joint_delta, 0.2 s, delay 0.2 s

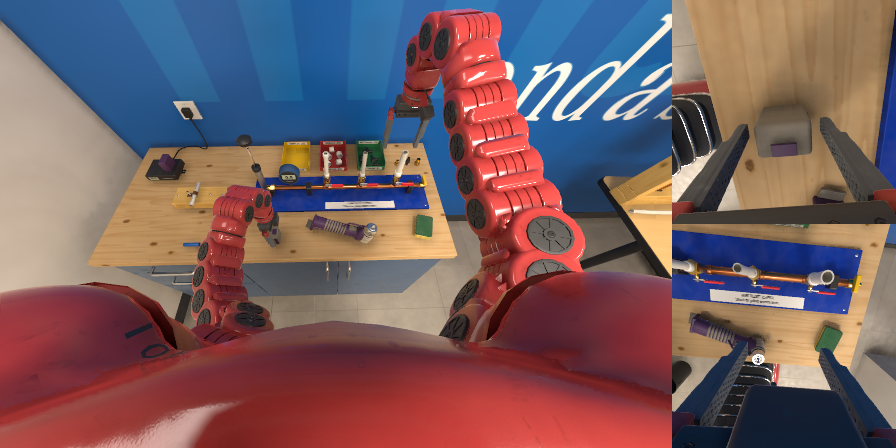R joints 40 35 -23 5 11 -40 11, 682 -208 1217, 0 0 -100, 0 -100 0, 80. L joints -20 7 29 21 56 -36 -77, 550 229 900, -1 0 -100, 100 0 -1, 80. Torso joints 832. Camera 151 -2 1681, 49 -1 -87, -3 -100 0

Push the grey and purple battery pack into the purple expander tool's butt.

L489496495494486511491500
